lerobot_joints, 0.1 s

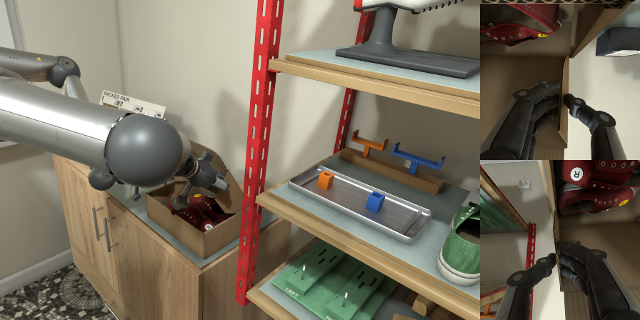R joints 89 77 -116 124 -18 -44 19, 580 -348 245, 77 -2 -64, 2 100 0, 0, tips 0 -11 145, 23 3 145, 0 4 145, -23 6 144. L joints 80 -5 -134 91 -16 -89 57, 596 -87 188, 98 -10 -19, 11 99 4, 0, tips 0 13 144, 23 -6 147, 0 -3 144, -23 0 144. Torso joints 860. Base. Camera -59 -926 755, 70 56 -44, 65 -76 6
{"right_j1.pos": 88.7, "right_j2.pos": 76.7, "right_j3.pos": -115.9, "right_j4.pos": 123.6, "right_j5.pos": -18.3, "right_j6.pos": -44.1, "right_j7.pos": 19.0, "right_grip.pos": 0, "right_thumb_x.pos": 0.0, "right_thumb_y.pos": -11.4, "right_thumb_z.pos": 144.9, "right_index_x.pos": 23.0, "right_index_y.pos": 3.1, "right_index_z.pos": 144.9, "right_middle_x.pos": 0.0, "right_middle_y.pos": 4.4, "right_middle_z.pos": 145.0, "right_ring_x.pos": -23.0, "right_ring_y.pos": 6.0, "right_ring_z.pos": 143.8, "left_j1.pos": 80.0, "left_j2.pos": -5.0, "left_j3.pos": -134.0, "left_j4.pos": 90.6, "left_j5.pos": -16.0, "left_j6.pos": -89.2, "left_j7.pos": 56.9, "left_grip.pos": 0, "left_thumb_x.pos": 0.0, "left_thumb_y.pos": 13.2, "left_thumb_z.pos": 144.1, "left_index_x.pos": 23.0, "left_index_y.pos": -5.6, "left_index_z.pos": 146.6, "left_middle_x.pos": 0.0, "left_middle_y.pos": -3.1, "left_middle_z.pos": 144.5, "left_ring_x.pos": -23.0, "left_ring_y.pos": 0.5, "left_ring_z.pos": 144.4, "t1.pos": 860.0, "forward.pos": 0.0, "left.pos": 0.0, "turn_left.pos": 0.0}

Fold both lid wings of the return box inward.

{"right_j1.pos": 82.4, "right_j2.pos": 77.9, "right_j3.pos": -120.0, "right_j4.pos": 124.7, "right_j5.pos": 3.8, "right_j6.pos": -46.7, "right_j7.pos": 3.3, "right_grip.pos": 0, "right_thumb_x.pos": 0.0, "right_thumb_y.pos": 6.5, "right_thumb_z.pos": 136.0, "right_index_x.pos": 23.0, "right_index_y.pos": -4.7, "right_index_z.pos": 141.8, "right_middle_x.pos": 0.0, "right_middle_y.pos": -0.8, "right_middle_z.pos": 142.8, "right_ring_x.pos": -23.0, "right_ring_y.pos": 5.1, "right_ring_z.pos": 143.8, "left_j1.pos": 78.6, "left_j2.pos": -10.0, "left_j3.pos": -140.7, "left_j4.pos": 86.4, "left_j5.pos": -13.9, "left_j6.pos": -93.1, "left_j7.pos": 60.1, "left_grip.pos": 0, "left_thumb_x.pos": 0.0, "left_thumb_y.pos": -3.3, "left_thumb_z.pos": 136.2, "left_index_x.pos": 23.0, "left_index_y.pos": 7.9, "left_index_z.pos": 139.9, "left_middle_x.pos": 0.0, "left_middle_y.pos": 1.6, "left_middle_z.pos": 142.2, "left_ring_x.pos": -23.0, "left_ring_y.pos": 2.5, "left_ring_z.pos": 143.4, "t1.pos": 860.2, "forward.pos": -0.1, "left.pos": 0.3, "turn_left.pos": 0.0}
